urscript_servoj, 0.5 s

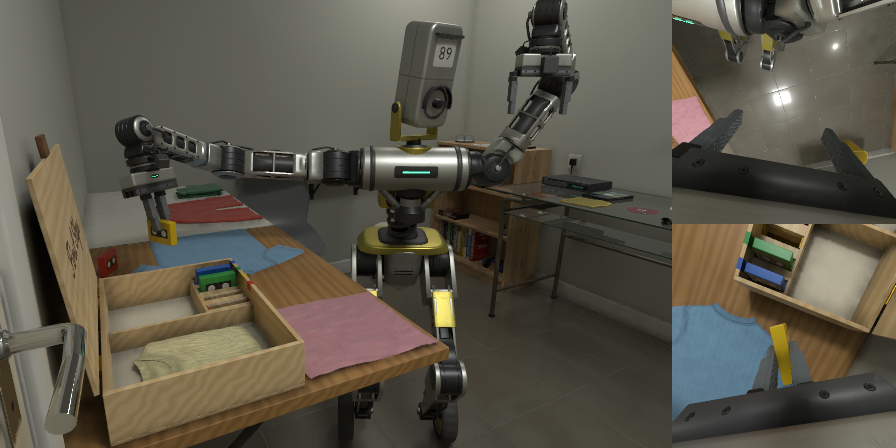R joints 110 81 -87 57 -85 110 -84, 368 -604 156, 10 22 -97, 89 -45 -1, 16. L joints 13 142 34 97 -24 115 -145, 223 258 408, 0 0 -100, 0 100 0, 110. Torso joints 265. Base. Camera 1303 -195 423, -96 -2 -27, -2 100 1
servoj([1.9188, 1.4157, -1.5263, 0.9976, -1.4883, 1.9192, -1.4650]) # right
rq_move(217) # right
servoj([0.2276, 2.4775, 0.6009, 1.6962, -0.4184, 2.0104, -2.5310]) # left
rq_move(0) # left
set_torso([0.265])
set_base([0.000, 0.000, 0.0000])

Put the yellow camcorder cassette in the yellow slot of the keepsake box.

servoj([1.8807, 1.3693, -1.5169, 1.0937, -1.4212, 1.9495, -1.6120]) # right
rq_move(226) # right
servoj([0.2280, 2.4766, 0.6007, 1.6968, -0.4187, 2.0103, -2.5310]) # left
